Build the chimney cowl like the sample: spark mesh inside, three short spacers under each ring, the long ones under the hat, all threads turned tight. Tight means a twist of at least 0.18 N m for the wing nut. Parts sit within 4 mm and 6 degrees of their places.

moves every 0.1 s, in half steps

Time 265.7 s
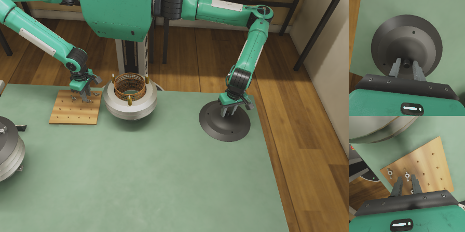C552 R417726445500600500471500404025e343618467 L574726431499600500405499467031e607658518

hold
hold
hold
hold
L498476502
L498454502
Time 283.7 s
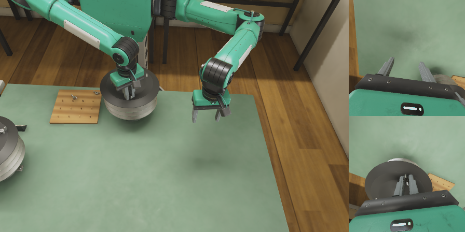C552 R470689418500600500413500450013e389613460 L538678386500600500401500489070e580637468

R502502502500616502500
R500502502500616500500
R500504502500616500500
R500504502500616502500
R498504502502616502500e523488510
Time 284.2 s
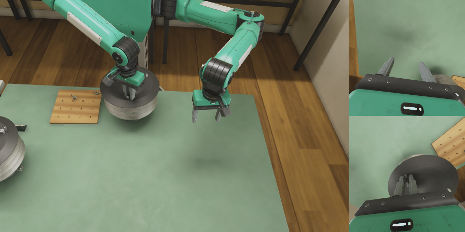C552 R470689417500600500416500555013e395605466 L538678386500600500401500489070e580638468

R498504502502616502500e510502499
R498504502502618502500e506506498
R498504504502616502500e508506497
R496504504502608502500
R496504504502568502500
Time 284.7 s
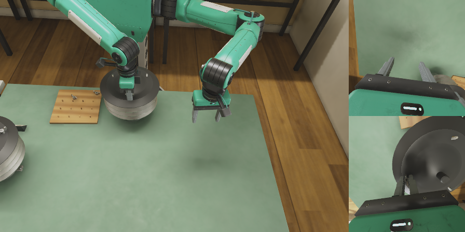C552 R470689417501600499504501600013e397602467 L538678385500600500401500489070e580637468

R496504504502524502521
hold
hold
hold
R499500508500492500509
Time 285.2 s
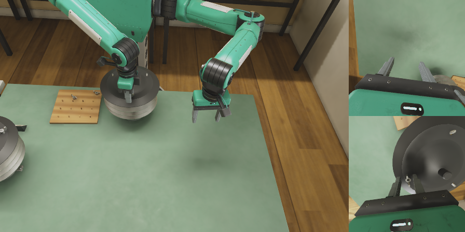C552 R470689416500600500508500600041e398602468 L538678385500600500401500489070e580637468

R498494506500452500500
R499490508500410500500
R496490502498394498500
R498494500498390498500
R498498502498390498500
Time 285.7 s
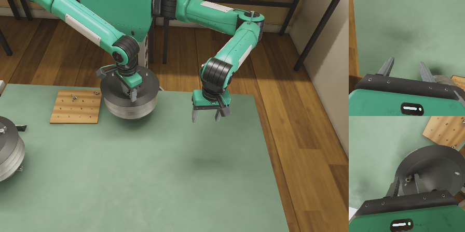C552 R470688417500600500429500570042e392607464 L538678386500600500401500489070e580637468

R498498502500390498500
R498498502500392498500
R498498502498390498500
R498498502498390498500
R498498502498390498500
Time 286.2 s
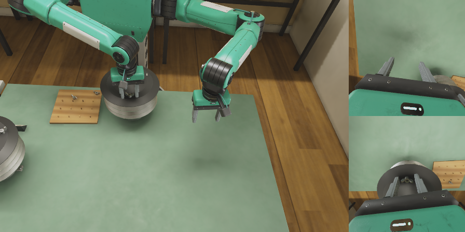C552 R470688417500600500404500473042e387617459 L538678386500600500401500489070e580637468

R498498502498392498500e495526488
R498498502500392500500
R498498502500392500500
R498498502500390498500
R498498502498390498500
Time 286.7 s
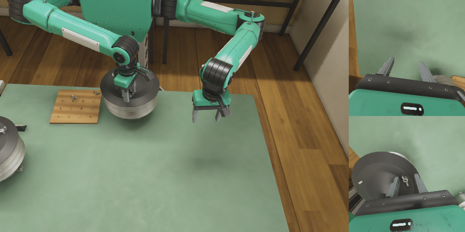C552 R470688417500600500474500403042e385624456 L538678386500600500401500489070e580637468

R498498502498390498500
R498498504500390498500e499524492
R498498502500390498500
R498498502498390498500
R496498502498392500500
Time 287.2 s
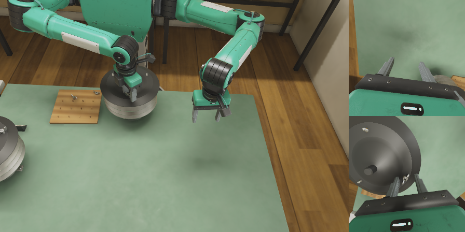C552 R470688417500600500571500429042e383630454 L538678386500600500401500489070e580637468

R498498502500390500500
R498498502500390498500
R498498502500390498500e502516496
R496500502498390500500
R498498504498390498500
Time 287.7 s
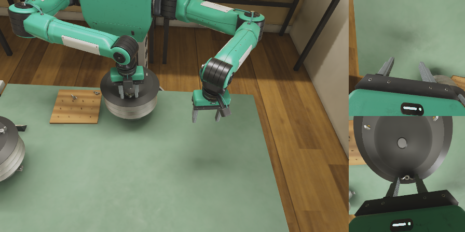C552 R470688418500600500596500526042e383635452 L538678386500600500401500489070e580637468

R498498502500398498500
R498498500500438500500
R500498502500478500500
R498498504
hold
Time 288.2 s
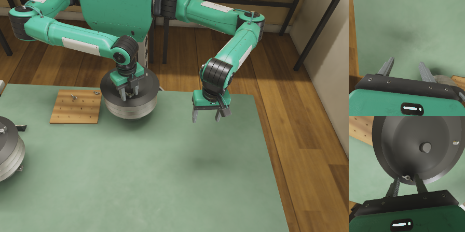C552 R470688417500600500579500561042e382637452 L539678386500600500401500489070e580637469

R498498504498502500488
R499502508
R501504510500500500460
R499502508500500500470
hold
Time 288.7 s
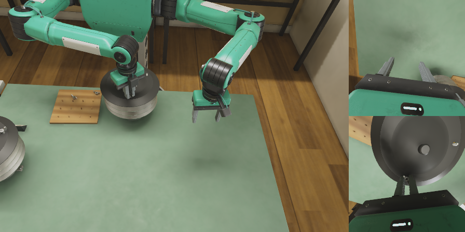C552 R470689418500600500580500561012e382637452 L538678385500600500401500489070e580637468

hold
R498500506500508500500
R498500506502546500500
R498500506502588500500
R498500506502608502500e506486504
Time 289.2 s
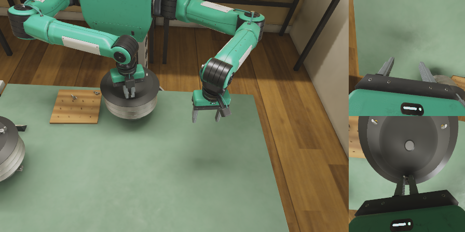C552 R470689418500600499598500521012e382636452 L538678385500600500401500489070e580637469

R501500508502612502500
R501500508502612500500
R501500508502610500500
R501500508502610500500e508480505
R503500508502612500500
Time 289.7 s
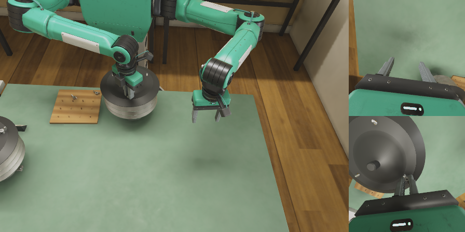C552 R470689418500600499567499426012e383630453 L538678386500600500401500489070e580638469

R503500508502610500500
R502500506502612500500
R502500506502610500500
R502500506502612500500
R502500506502612500500e513478507
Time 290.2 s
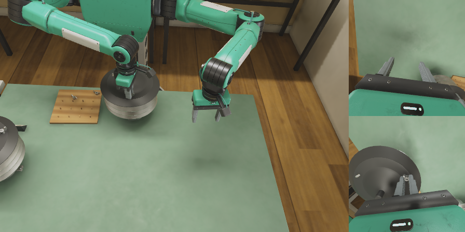C552 R470689418500600499479499402012e384625455 L538678386500600500401500489070e580638469

R502500504502610500500
R502500504502612500500
R502500504502612500500
R502500504502610502500
R500500504502610502500e519474513
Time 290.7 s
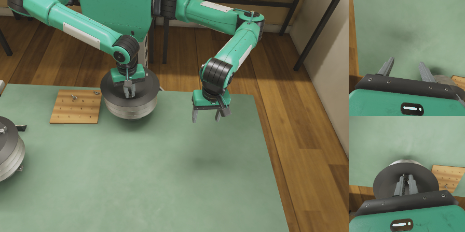C552 R470689419500600500402500479012e386618458 L538678386500600500401500489070e580638469

R500500504502610500500
R500502504500612502500
R500502504502612502500
R498502504502610502500
R498502504502610502500e527472518
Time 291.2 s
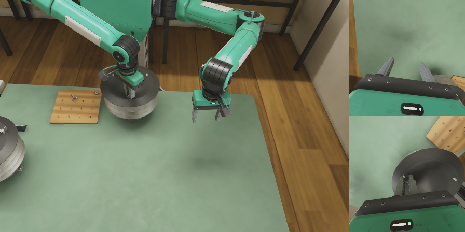C552 R470689419500600500426501567012e390609462 L538678386500600500401500489070e580638468

R498502504502610502500
R498502504502610502500
R496502506502602502500
R496502506502564502500
R496502506502522502522
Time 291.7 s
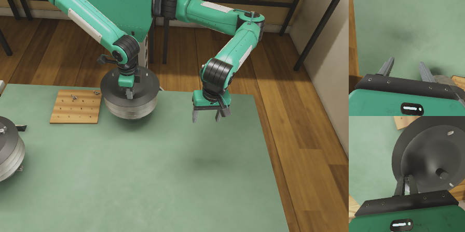C552 R470688418501600499508501600012e396601468 L539678386500600500401500489070e580638468

hold
hold
R498498504
R498498504500492500508
R498494504500450500500
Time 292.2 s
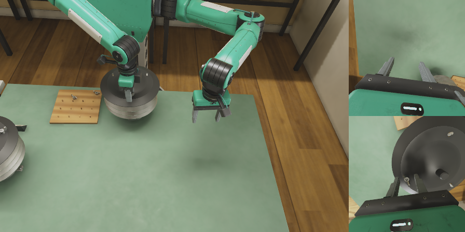C552 R470689418500600500500500600042e396602468 L538678385500600500401500489070e580638468

R498492506500406500500
R496492502500388498500
R498496500500384498500
R498498500498382498500
R498498502498382498500
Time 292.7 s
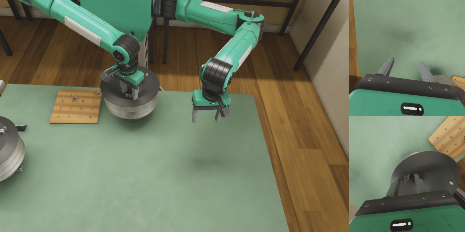C552 R470688419500600500413500548042e390610462 L538678385500600500401500489070e580638468

R498496502498382498500e487532483
R498498502498382498500
R498498502500382498500
R498498502500384498500
R498498502498384498500
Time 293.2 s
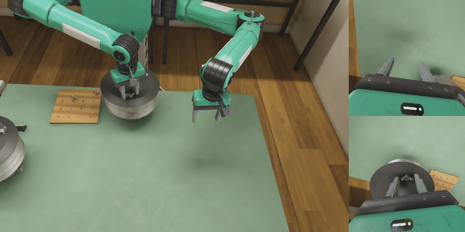C552 R470688419500600500418500443042e386619457 L538678385500600500401500489070e580638468

R498498502498384498500e495528488
R498498502500382498500
R498498502500384498500
R498500502498384498500
R498500502498382498500
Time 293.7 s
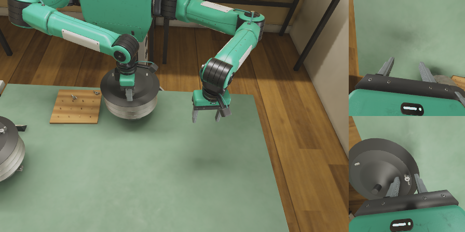C552 R470688419500600500515500401042e383627455 L538678386500600500401500489070e580637469

R496498502498384500500e502522494
R498498502498382500500
R498496502500382498500
R498498502500384498500
R498498502498384498500
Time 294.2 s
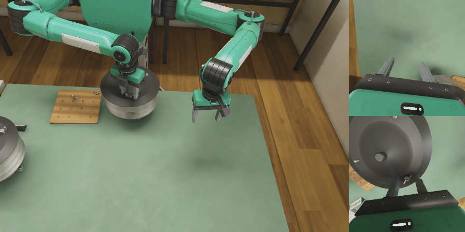C552 R470688419500600500595500470042e382633453 L538678386500600500401500489070e580638468

R498498504498382500500e504516496
R498498502500384500500
R498498502500384500500
R498500502498384498500
R498500502498390498500
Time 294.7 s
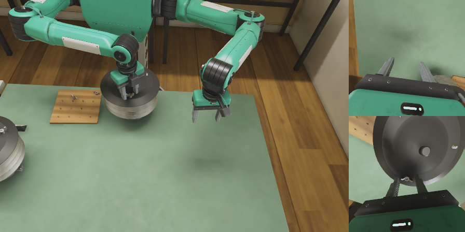C552 R470688419500600500569500572042e382638452 L539678386500600500401500489070e580637469

R498498502500432500500
R498498504500476500500
hold
hold
R500502502500502500488
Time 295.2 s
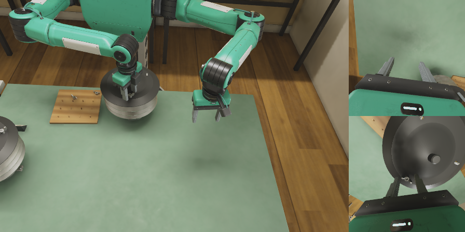C552 R470688419500600500553500584038e382639451 L538678386500600500401500489070e580637469

R500504502500502500460
R500504502500500500470
hold
hold
R498502502500508500500
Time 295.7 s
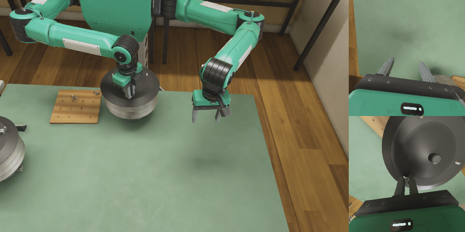C552 R470688419500600500554500584012e382639451 L538678386500600500401500489070e580637468

R498502502500550500500
R498502502500594500500e506486502
R500502502502614502500
R500502502502616502500
R500502502500616500500
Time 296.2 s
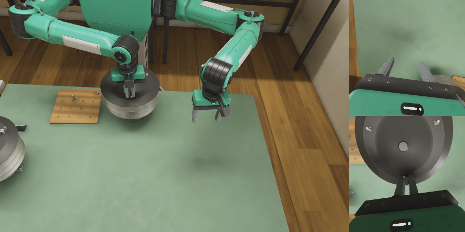C552 R470688419500600500600500509012e383636452 L538678386500600500401500489070e580638468

R498502502500618500500
R498502502502618502500
R498502502502620502500e508480505
R500502504500618502500
R500502504500618502500
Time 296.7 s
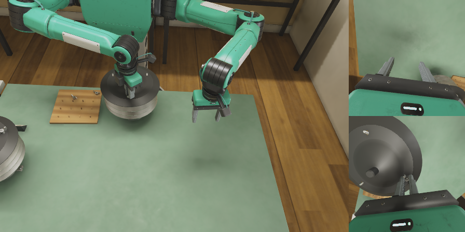C552 R470688418500600500552500414012e383630454 L538678386500600500401500489070e580638468

R498502504502616502500
R498502504502618502500
R498502504502620502500
R500502504502618502500e513478507
R500502504502618502500
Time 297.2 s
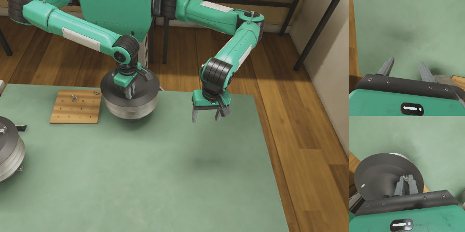C552 R470688418500600500456500410012e384624455 L538678386500600500401500489070e580638468

R500502504502618502500
R500502504502618502500
R500502506502616502500e517472513
R500502506500618502500
R500504506502620502500
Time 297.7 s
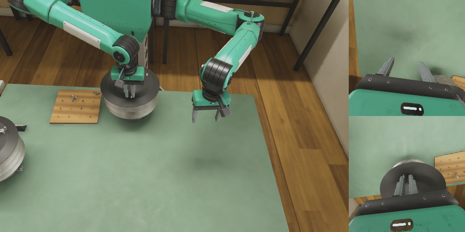C552 R470688418500600500400500499012e387616459 L538678386500600500401500489070e580638468

R500504506502618502500
R500504506502616502500
R500504506502616502500
R500504506502616502500
R500504506502618502500e533470520
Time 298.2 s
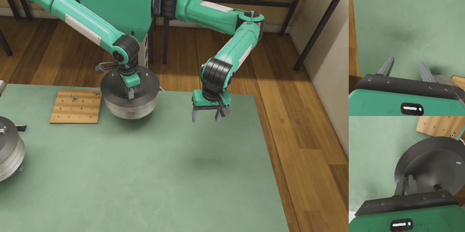C552 R470688418500600499464501593012e392608463 L538678386500600500401500489070e580638468

R500504506502610502500
R502504506502570502500
R500504506502526500522
hold
hold
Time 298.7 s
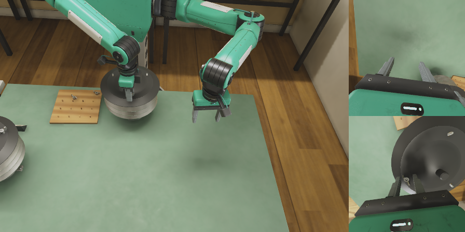C552 R470689418500600500506500600034e396603467 L539678385500600500401500489070e580638468

hold
R500498504500492500508
R500494504500450500500
R498492506500406498500
R496492502498388498500
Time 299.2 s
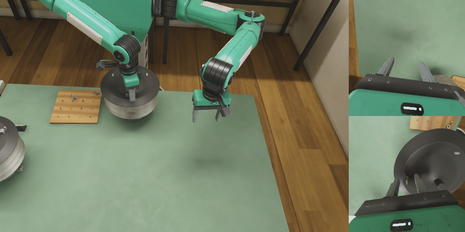C552 R471688419500600500459500591042e393606464 L539678386500600500401500489070e580637469

R496496500498386498500
R498498502500384498500
R498498502500384498500
R498498502498382498500
R498498502498382498500e491532485
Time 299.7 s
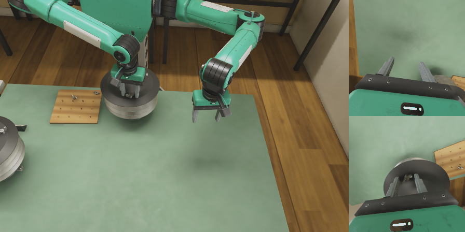C552 R471688419500600500400500504042e387615459 L538678386500600500401500489070e580637468

R498498502498382498500
R498498502498384498500
R498498502500384498500
R498498502500384498500
R498500502498382498500e499526490
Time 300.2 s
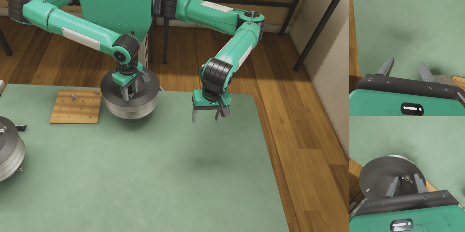C552 R471688419500600500453500412042e384624455 L538678385500600500401500489070e580637468

R498498502498384498500
R498498502498384498500
R496498502498382500500
R496498502500384500500
R498498502500386498500
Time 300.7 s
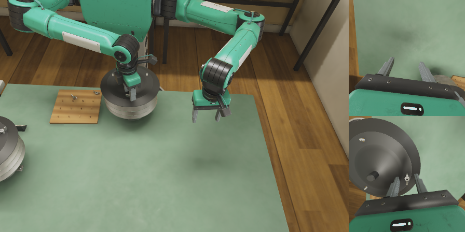C552 R471688419500600500558500419042e383630453 L538678386500600500401500489070e580637468

R500498502500384498500
R498498502498382500500e504518496
R498500502498382498500
R498498502500384498500
R496498502500384500500
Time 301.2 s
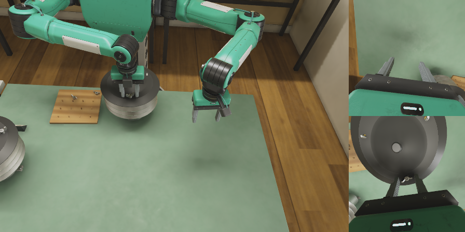C552 R471688419500600500599500516042e382636452 L538678386500600500401500489070e580637469

R498498502498382500500
R498498504498382498500
R498498504500392498500e504510498
R498498502500432500500
hold
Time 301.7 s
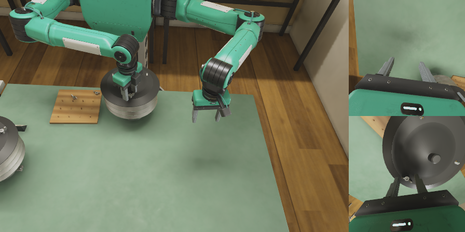C552 R471688419500600500552500585042e383638451 L538678386500600500401500489070e580637469

hold
R498498502500500500500
hold
hold
R498502502500500498488
R498506502500500498460
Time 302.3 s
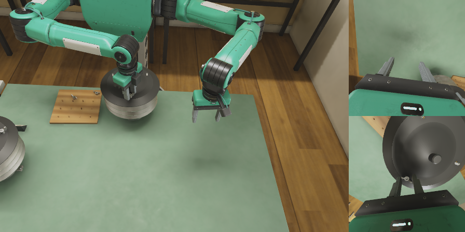C552 R471688419500600500552500586030e383639451 L538678386500600500401500489070e580637468

R498504502500500500470
hold
hold
R498502502500508500500
R498502502500550500500
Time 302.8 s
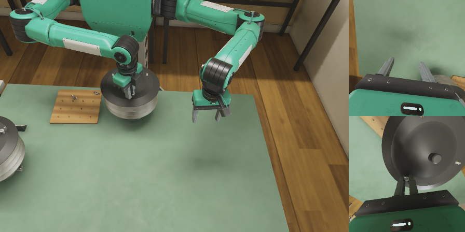C552 R471689418500600500558500581012e383639451 L538678386500600500401500489070e580637468

R498502502500594502500
R498502504500614502500
R498502504500618502500
R498502504502618500500
R500502504502616500500e506484504
